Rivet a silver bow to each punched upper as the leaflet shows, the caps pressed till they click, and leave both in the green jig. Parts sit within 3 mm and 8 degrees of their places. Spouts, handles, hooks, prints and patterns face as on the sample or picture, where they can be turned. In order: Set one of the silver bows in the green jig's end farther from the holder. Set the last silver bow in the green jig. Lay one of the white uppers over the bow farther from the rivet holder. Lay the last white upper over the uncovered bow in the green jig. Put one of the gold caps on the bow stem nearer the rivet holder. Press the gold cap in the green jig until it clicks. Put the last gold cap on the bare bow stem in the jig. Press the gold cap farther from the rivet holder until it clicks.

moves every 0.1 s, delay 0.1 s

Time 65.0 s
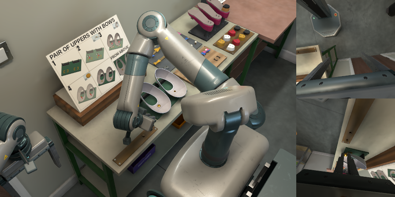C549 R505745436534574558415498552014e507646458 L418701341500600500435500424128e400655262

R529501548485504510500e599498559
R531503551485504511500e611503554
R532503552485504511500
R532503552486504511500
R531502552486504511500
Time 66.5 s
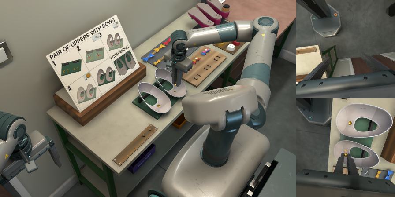C549 R536751490503600504424500565014e618669483 L418701341500600500435500424128e400655261

R500502499
hold
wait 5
R500498498
hold
hold
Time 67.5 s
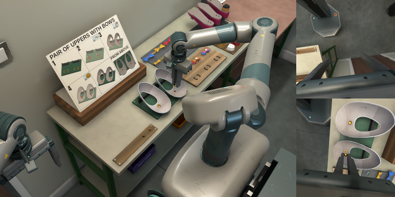C549 R536752490503600504424500565014e618670483 L418701341500600500435500424128e400655261

hold
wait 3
R500504499
R500510499
R501518499
R501522499
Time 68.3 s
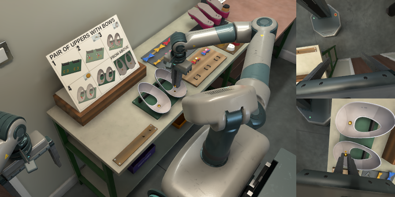C549 R536754490503600504424500565014e617670484 L418701341500600500435500424128e400655261

R501519499
R500514499
R500507499
hold
hold
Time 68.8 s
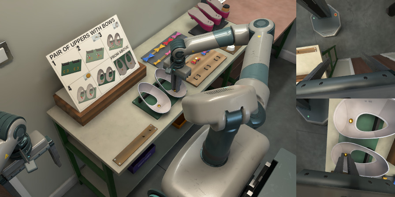C549 R536761490503600503424500565014e616672484 L418701341500600500435500424128e400655261

hold
R501499500500500500510
R501499500500500500504
R500499499
R499496497498500502500
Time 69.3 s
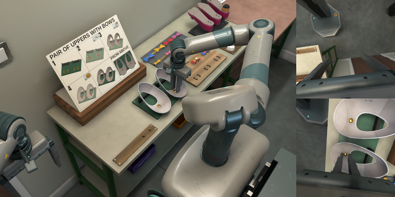C549 R536761490503600503424500565018e616672484 L418701341500600500435500424128e400655261

R498494496497500503500
R498493496
R499494497498501502500
R499496498
hold
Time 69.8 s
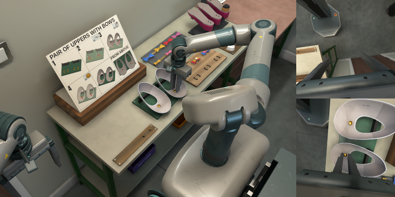C549 R535759489500600500425500566018e618672483 L418701341500600500435500424128e400655261

hold
hold
R501499499500499500482
hold
R501499499500500500500
hold
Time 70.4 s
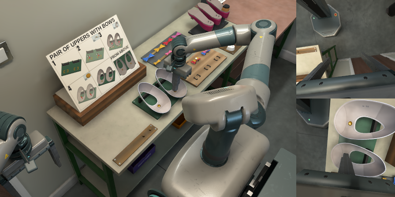C549 R535759489500600500424500565000e618672483 L418701341500600500435500424128e400655261

R500501499
R500504499
R501507499
R502508499
R502510500
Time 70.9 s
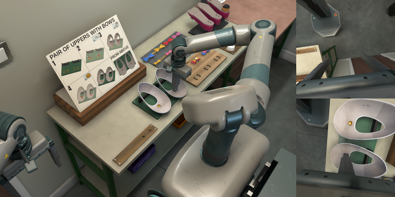C549 R535760489500600500425500566000e618673484 L418701341500600500435500424128e400655261

R503514500
R504517500
R504519500
R505521500
hold
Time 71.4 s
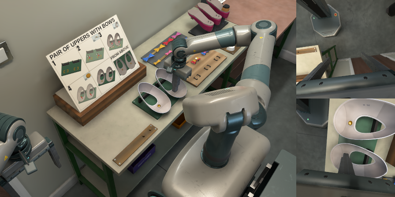C549 R535761489499600501425499566000e618673484 L418701341500600500435500424128e400655262

hold
hold
R504517500
R504512500
R502505499
R501497499
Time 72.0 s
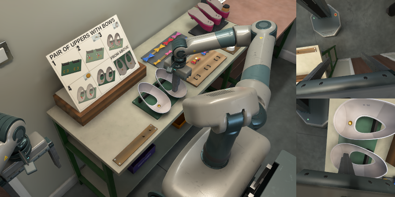C549 R535761489499600500424499566000e618673484 L418701341500600500435500424128e400655262

R501482499e501491499
R501466499
R500453497
R499450494500500500540
R496453487500500500540
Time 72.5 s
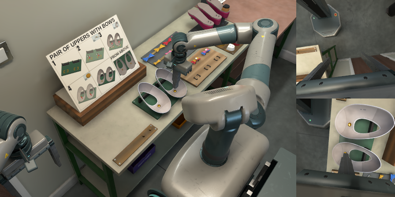C549 R535750488499600500425500566000e620670483 L418701341500600500435500424128e400655261

R492455479500500500540
R489457471500500500540
R489458468500500499540e485478503
R491466473500500499540
R494475481500500500532
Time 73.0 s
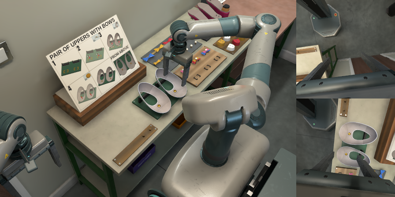C549 R531731479500600500425500566110e616662483 L418701341500600500435500424128e400655261

R497487490
hold
hold
hold
hold
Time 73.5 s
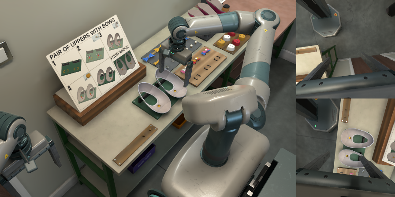C549 R530726475499600500425499566128e615661483 L418701341500600500435500424128e400655261

hold
hold
hold
hold
hold
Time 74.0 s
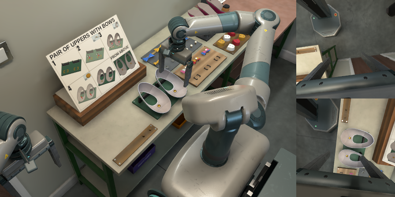C549 R530726475499600500425500566128e615661483 L418701341500600500435500424128e400655261

hold
hold
hold
hold
hold
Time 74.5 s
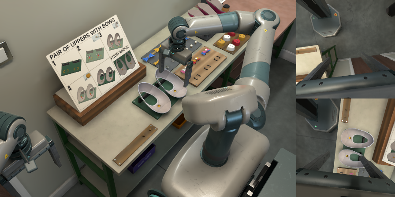C549 R530726475499600500425500566128e615661483 L418701341500600500435500424128e400655261

done
